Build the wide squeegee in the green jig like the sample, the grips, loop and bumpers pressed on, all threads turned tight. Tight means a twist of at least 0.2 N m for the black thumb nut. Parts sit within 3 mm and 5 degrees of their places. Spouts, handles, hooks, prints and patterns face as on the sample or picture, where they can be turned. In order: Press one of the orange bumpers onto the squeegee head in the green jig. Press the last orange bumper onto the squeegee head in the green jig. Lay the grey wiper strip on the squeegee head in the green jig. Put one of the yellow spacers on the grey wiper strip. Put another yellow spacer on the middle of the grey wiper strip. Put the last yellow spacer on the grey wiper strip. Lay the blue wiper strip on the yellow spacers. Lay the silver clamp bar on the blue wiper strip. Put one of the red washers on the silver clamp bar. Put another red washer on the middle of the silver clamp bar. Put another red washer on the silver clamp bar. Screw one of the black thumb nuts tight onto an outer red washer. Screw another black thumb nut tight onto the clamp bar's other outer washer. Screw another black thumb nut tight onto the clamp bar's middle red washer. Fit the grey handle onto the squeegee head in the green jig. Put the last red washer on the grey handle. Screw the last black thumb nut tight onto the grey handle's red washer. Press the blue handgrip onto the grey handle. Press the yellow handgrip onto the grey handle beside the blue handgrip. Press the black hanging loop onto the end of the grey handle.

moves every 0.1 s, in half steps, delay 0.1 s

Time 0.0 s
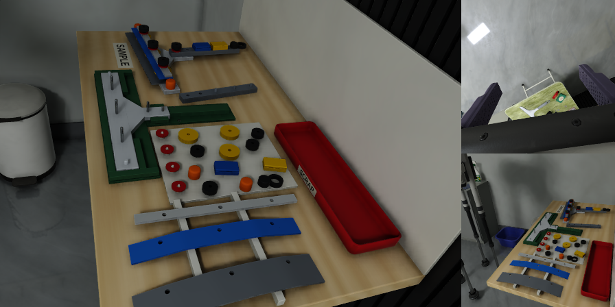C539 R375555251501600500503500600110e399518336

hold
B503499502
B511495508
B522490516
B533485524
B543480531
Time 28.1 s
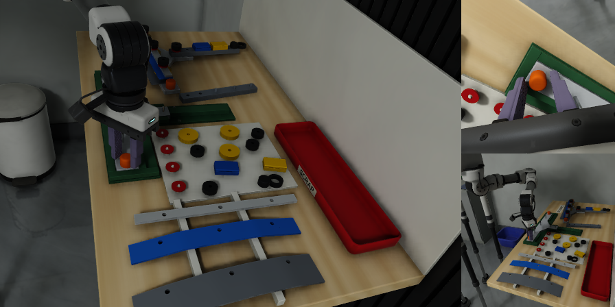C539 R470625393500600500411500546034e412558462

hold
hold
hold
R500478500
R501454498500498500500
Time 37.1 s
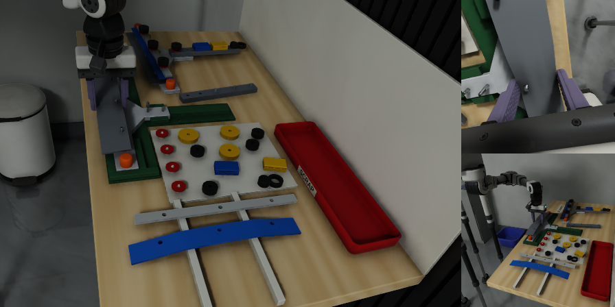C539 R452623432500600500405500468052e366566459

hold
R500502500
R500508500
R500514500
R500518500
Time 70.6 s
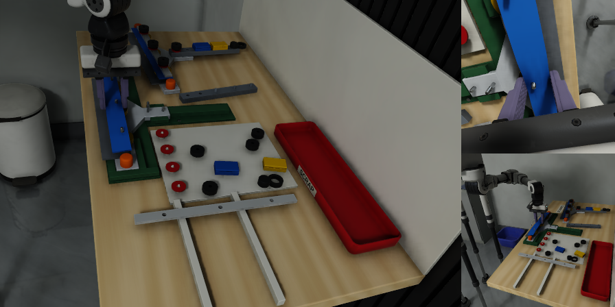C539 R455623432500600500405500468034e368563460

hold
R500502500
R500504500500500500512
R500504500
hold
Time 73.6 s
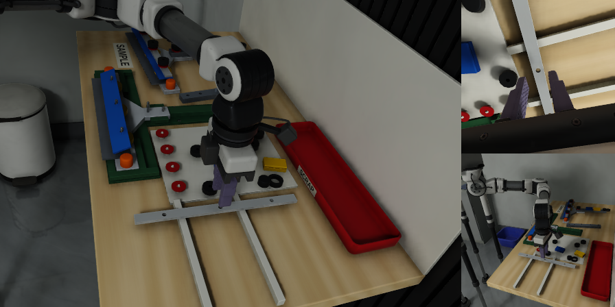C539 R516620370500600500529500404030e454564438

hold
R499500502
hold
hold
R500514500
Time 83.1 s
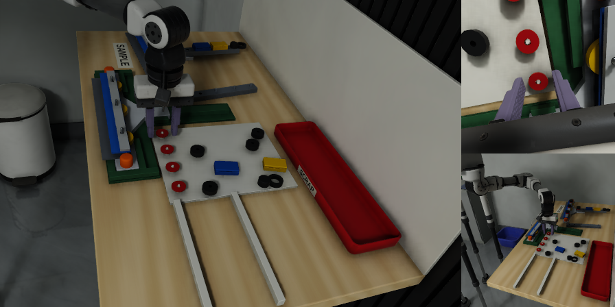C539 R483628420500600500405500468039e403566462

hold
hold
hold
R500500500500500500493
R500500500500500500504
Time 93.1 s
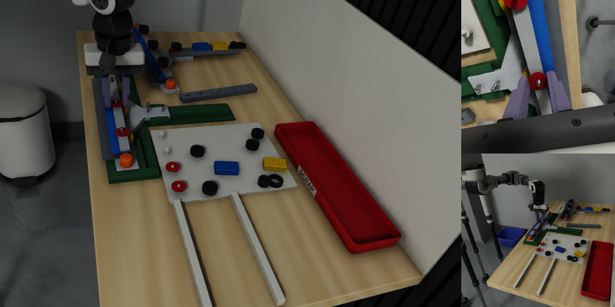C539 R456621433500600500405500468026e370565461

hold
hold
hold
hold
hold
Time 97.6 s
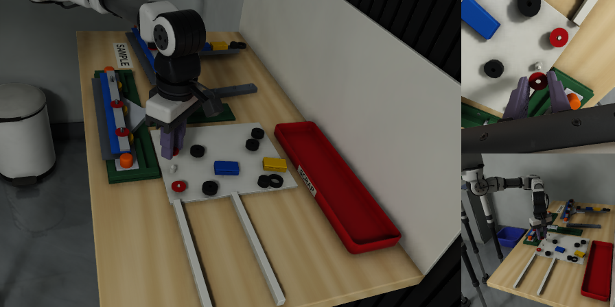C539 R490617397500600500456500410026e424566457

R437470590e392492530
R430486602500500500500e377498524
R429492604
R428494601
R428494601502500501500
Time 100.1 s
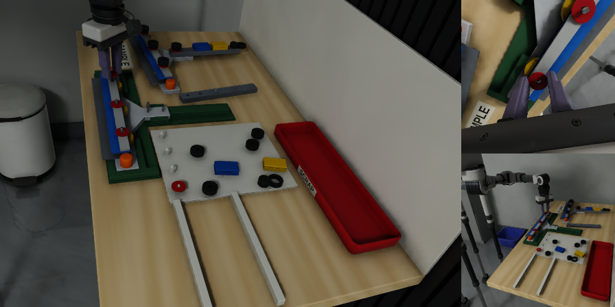C539 R448618456500600500456500410026e357565456

R500520500
R500512500e499512497
Re503508499
hold
hold
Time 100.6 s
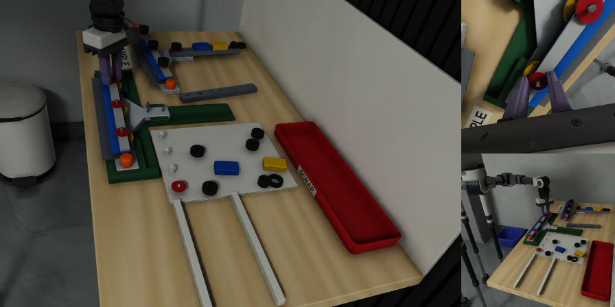C539 R448621456500600500456500410026e357568456

R500500500500500500510
R500500500500500500509
hold
hold
hold
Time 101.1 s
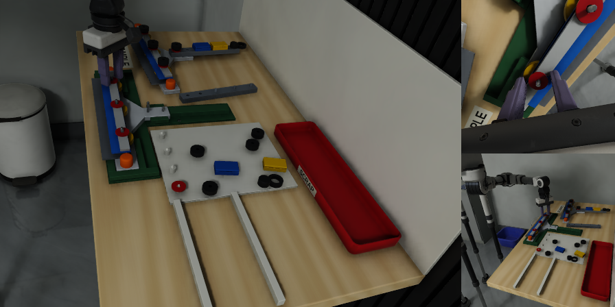C539 R448621456500600500456500410035e357568456

hold
R500480500
R503462497500496500506
R525458478499478502500
R550462457499456502500
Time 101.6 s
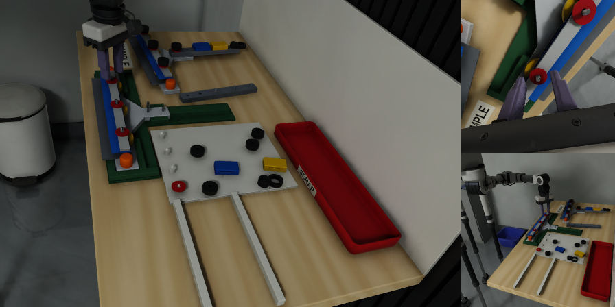C539 R449616456500600500459500409035e358566456

R570480437499438502500
R581498427499426502500e599512523
R587506423499422502500
R589506424500420500500
R587506423498420499500
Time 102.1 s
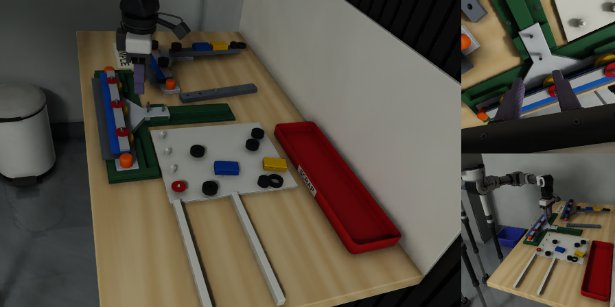C539 R470613438499600500520500402041e381566462

R587506423498420499500
R587506423500420500500e617518485
R587508425500422500500e614518477
R580516431500434500500
R568524441500450500500
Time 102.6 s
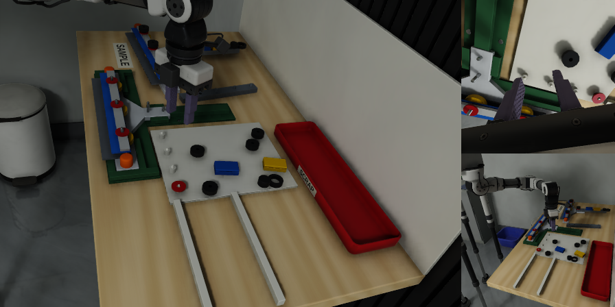C539 R494615417500600500580500440041e412569460

R548526458500472500500
R526524477498490499500
R511514490
hold
hold
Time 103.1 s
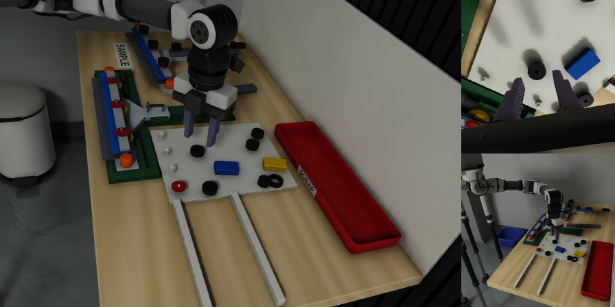C539 R503620409500600500589500455041e426572455

hold
R499504502500494500500
R499506502500488500500
R499510502500484500500
R499510502500482500500
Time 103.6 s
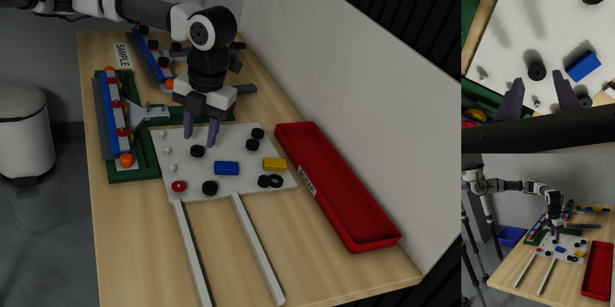C539 R503621409500600500592500461041e425572455

R500508500502486501500
R500508500502490501500
R498516499500494500500
R500526500
R500528500
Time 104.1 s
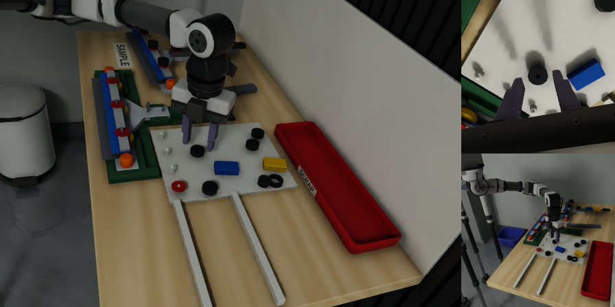C539 R503625409500600500595500470041e425574455

R500526500
R500514500
R500504500
hold
R500500500500500500483
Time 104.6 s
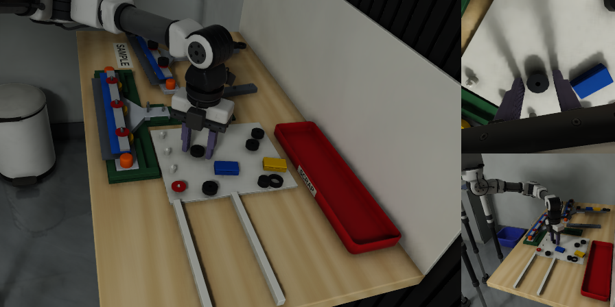C539 R503629409500600500595500470041e424576454

hold
hold
hold
R500500500500500500491
hold
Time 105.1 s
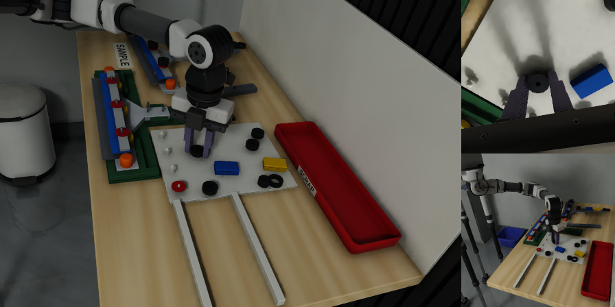C539 R503629409500600500595500470029e424576454

hold
hold
R500482500
R498460499
R494436499500496500500
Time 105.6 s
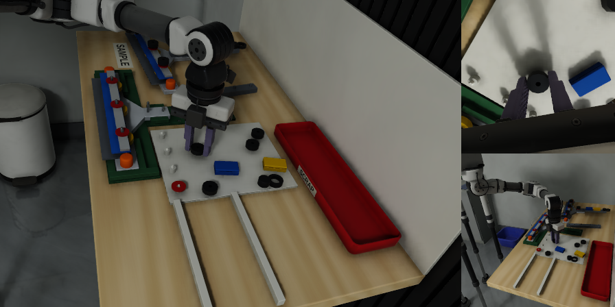C539 R503626409500600500595500470029e424576455

R482422501500488500500e493450515
R446428502500466500500e465444524
R411444502499444502500e433442531
R394462501499432502500e416450530
R391476499498428504500e413470522
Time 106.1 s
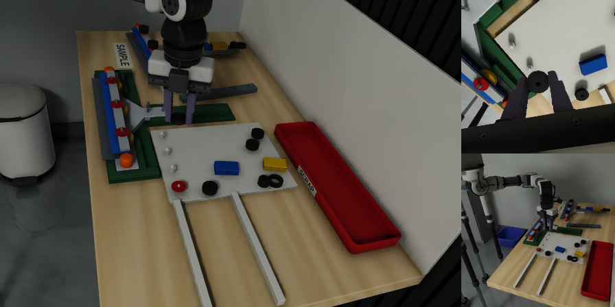C539 R489609409501600500600499500029e417563460

R398482498498432504500
R410484499499442502500
R432490500499456502500
R456494500499470502500
R478496501499486502500
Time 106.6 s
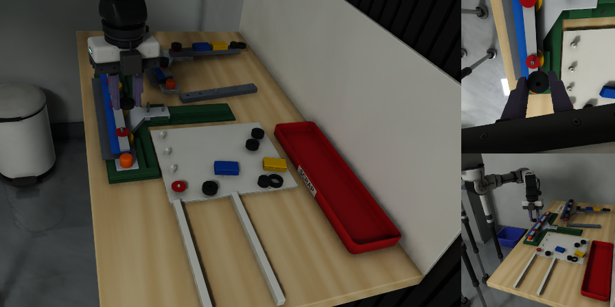C539 R466605409500600500586500551029e396558464

hold
R500500500
R503502499500500500500
R500504500
R500514500500502500500
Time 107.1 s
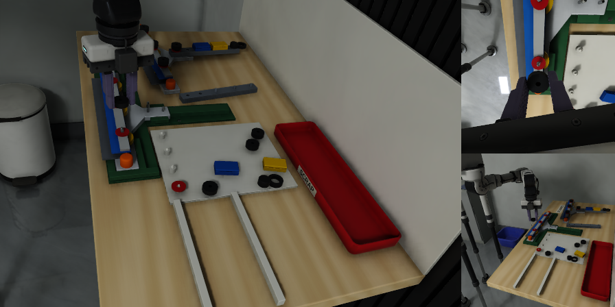C539 R464604409500600500584500554029e393558464

R500528500500504500500
R501540498500504500500
R501548498
R501542498500502500500
R500532500
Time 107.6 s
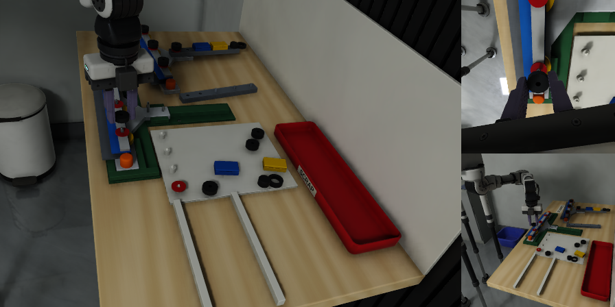C539 R464614409499600500586500552029e393562463

R500522500
R500516500
R500510500
Re498512499
hold
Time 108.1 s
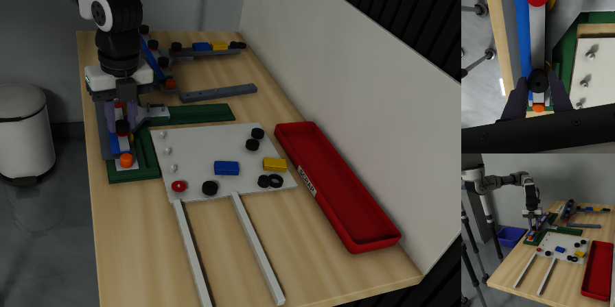C539 R464618409500600500586500551029e392565463

hold
R501502498498528499500
R501502498498558499500
R501502498501586498500
R501502498499606497500
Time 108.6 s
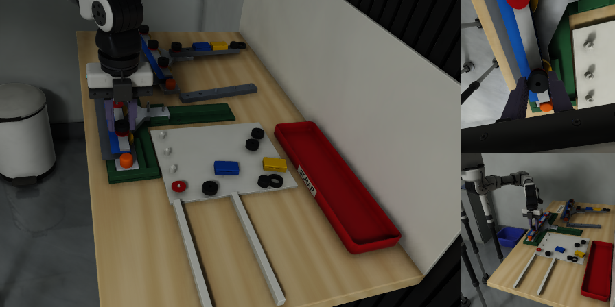C539 R464618409500600500597500525029e392565463

R501502498499616497500
R501502498499620497500
R501502498499620497500e497488503
R501504498499618497500
R501504498499618497500
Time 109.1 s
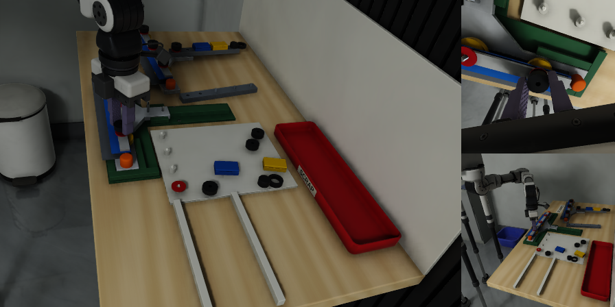C539 R464618409499600501568501427029e393559464

R501504498497620497500
R501504498497620497500e490494502
R499504497497618497500
R499504497497618497500
R499504497498620499500
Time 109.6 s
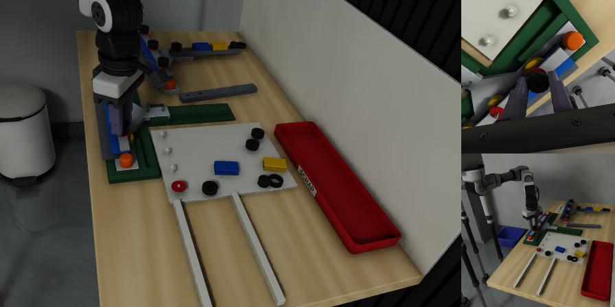C539 R464619409500600501466501406029e393555464

R499504497498620499500e497492501
R498504499498620499500
R498504499498618499500
R499504497499618497500e500496500
R499504497499620497500
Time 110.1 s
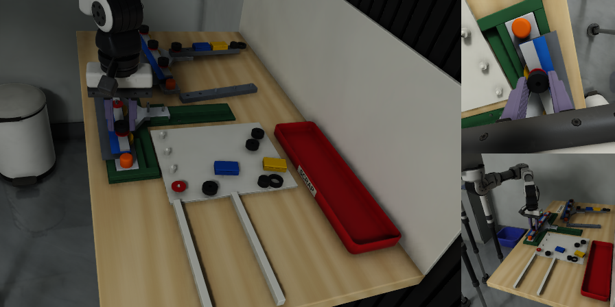C539 R464619409500600500401500488029e393552464

R501504498499620497500
R501504498499620497500e501496498
R501504498499618497500
R501504498499618497500
R501504498497620497500
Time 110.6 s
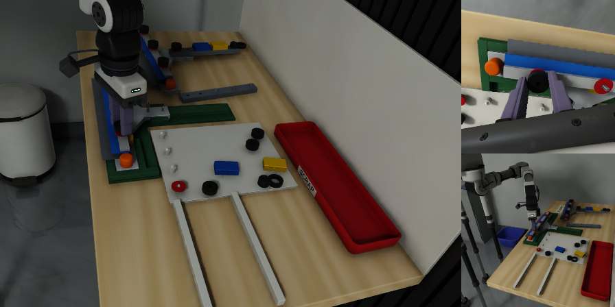C539 R464619409499600501444499583029e394549464

R501504498497620497500
R499504497497616497510e496502498
R499504497496596498500
R499504497498568499500
R499504497498514499500
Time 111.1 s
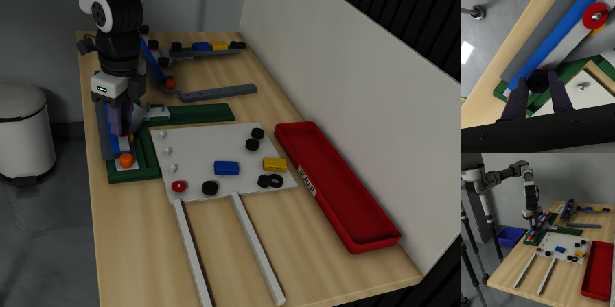C539 R464619409500600501538499592031e394547464

R500502500498460499500
R500498500497418501500
R500498500499394502500e497512501
R500500500499384502500
R500502500499382502500
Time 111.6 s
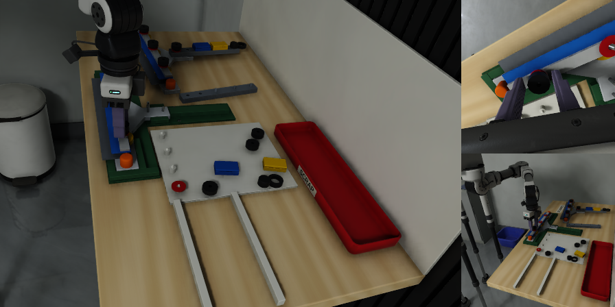C539 R464619409500600500481500598039e393548464

R500500500499382502500e501512498
R500500500499382502500
R500500500499382502500
R500498500499382502500e500512500
R500500500499382502500
